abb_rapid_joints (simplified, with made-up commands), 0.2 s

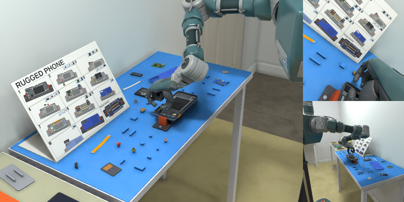R joints 79 38 -111 121 28 -95 123, 478 -108 54, 12 -6 -99, 86 -49 13, 7, tips 18 31 107, 18 62 108, 6 44 65, -10 41 58, -22 41 53. Torso joints 702. Base. Camera 422 1121 799, 6 -86 -50, -100 -5 -3
MoveAbsJ [78.9,37.7,-111.2,121.4,28.4,-95.1,123.4], v10, fine, tool0;
g_MoveTo 7.3;
Set_thumb [17.8,31.0,106.7];
Set_index [18.2,62.3,107.8];
Set_middle [6.5,44.2,65.4];
Set_ring [-9.9,41.3,58.0];
Set_little [-21.8,40.6,52.8];
Set_torso [702.2];
Set_base [0.0,0.0,0.0];

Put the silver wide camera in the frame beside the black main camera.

MoveAbsJ [78.9,37.6,-111.2,121.4,28.4,-95.1,123.3], v10, fine, tool0;
g_MoveTo 6.9;
Set_thumb [17.8,31.7,106.1];
Set_index [18.2,61.9,107.9];
Set_middle [6.5,44.2,71.4];
Set_ring [-9.9,40.9,62.8];
Set_little [-21.8,39.6,55.8];
